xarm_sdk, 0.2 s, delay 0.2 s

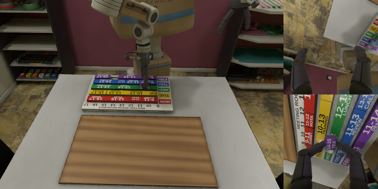R 281 -153 70, 16 -2 -99, -97 18 -16, 24, tips 0 -21 146, 0 20 146. L 339 242 292, 0 0 -100, 0 -100 0, 126, tips 0 75 146, 0 -74 147. Base. Camera 1056 -463 661, -73 28 -63, 35 94 0
right.set_servo_cartesian([281.3, -152.8, 69.9, -171.0, 0.5, -100.5])
right.set_gripper_position(162)
right.move_thumb(0.0, -20.6, 145.6)
right.move_index(0.0, 19.9, 146.0)
left.set_servo_cartesian([338.8, 241.6, 291.8, 180.0, 0.1, 0.0])
left.set_gripper_position(850)
left.move_thumb(0.0, 74.6, 146.0)
left.move_index(0.0, -74.1, 146.5)
base.move(0.0, 0.0, 0.0)

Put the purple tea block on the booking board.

right.set_servo_cartesian([280.1, -153.7, 69.9, -170.9, 0.5, -100.5])
right.set_gripper_position(62)
right.move_thumb(0.0, -4.0, 139.6)
right.move_index(0.0, -4.1, 135.3)
left.set_servo_cartesian([337.6, 240.2, 292.2, 180.1, 0.1, 0.0])
base.move(-82.2, -46.2, -9.2)
